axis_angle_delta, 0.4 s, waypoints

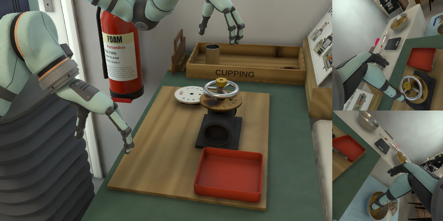R 427 -178 236, 0 0 -100, 100 0 0, 81, tips 13 -10 103, 18 89 104, 3 90 105. L 525 204 296, 0 0 -100, -93 37 0, 81, tips 13 13 102, 18 -78 106, 3 -81 105. Base. Camera 742 -618 599, -35 79 -51, 92 38 -5

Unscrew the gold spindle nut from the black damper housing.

right position: 0.0 -0.1 0.0
left position: 0.1 0.5 -2.3; rotation: -0.01 0.01 -1.00 18.0; gripper: 5.6; thumb: 0.0 -1.7 0.3; index: 0.0 0.9 0.0; middle: 0.0 1.2 0.0
base: 0.0 0.0 0.0
